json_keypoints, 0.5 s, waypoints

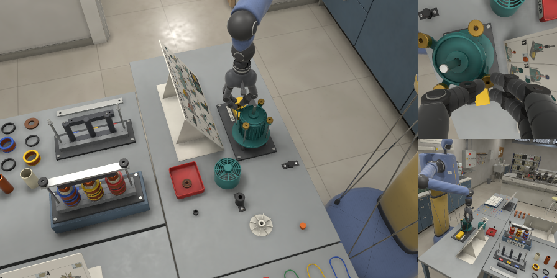R 676 -393 203, 0 0 -100, 97 -26 -1, 7, tips 0 -16 176, 15 14 178, -15 14 178. Base. Camera 1033 485 1357, -15 -54 -83, -96 27 0
{"arm": {"points": [676.3, -393.9, 322.7, 662.7, -389.9, 202.7, 688.7, -396.8, 202.6], "thumb": [0.0, -15.5, 175.8], "index": [15.2, 13.9, 177.7], "middle": [-15.2, 13.7, 178.0]}, "base": [0.0, 0.0, 0.000]}

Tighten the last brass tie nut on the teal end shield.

{"arm": {"points": [677.3, -394.1, 323.5, 664.7, -404.1, 203.5, 689.1, -383.7, 203.5], "thumb": [0.0, -18.5, 176.5], "index": [15.2, 17.0, 177.9], "middle": [-15.2, 17.3, 178.0]}, "base": [-0.6, 0.3, 0.000]}
